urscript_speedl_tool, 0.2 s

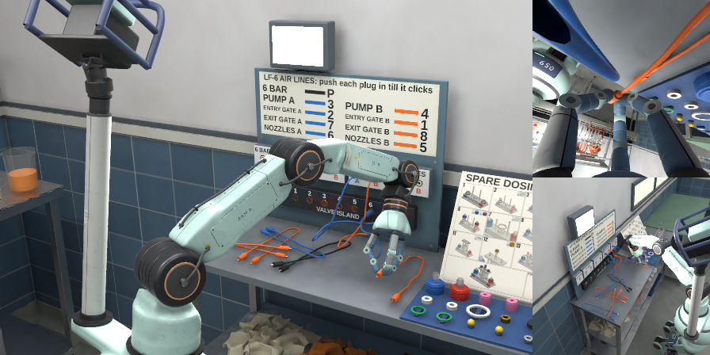R 273 742 1433, -23 82 -53, 90 -4 -44, 5, tips 0 -21 145, 3 3 146, -6 1 147. Base. Camera 1677, -1 32 95, 100 3 0

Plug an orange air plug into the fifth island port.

speedl(in_tool([-0.099, -0.056, -0.135, -0.74, 0.01, -1.07]), a=5)
rq_move(212)
set_thumb([0.000, 0.000, 0.000])
set_index([0.000, 0.000, 0.000])
set_middle([0.000, 0.000, 0.000])
set_base([0.000, 0.000, 0.00])
